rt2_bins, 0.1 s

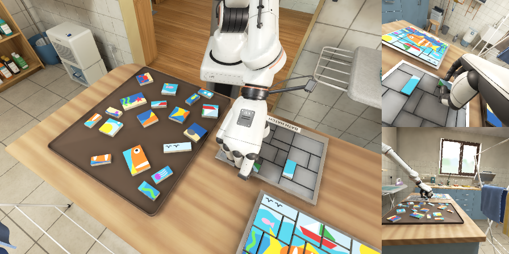R 651 116 14, 8 21 -97, 95 -33 1, 8, tips 25 46 154, 25 86 157, 9 64 88, -14 60 79, -31 59 72. Base. Camera 951 10 526, -61 -13 -78, -20 98 0

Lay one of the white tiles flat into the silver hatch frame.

0 128 128 128 128 128 128 255 128 126 129 128 129 129 128 128 128 128 128 128 128 128 128 128 128 128
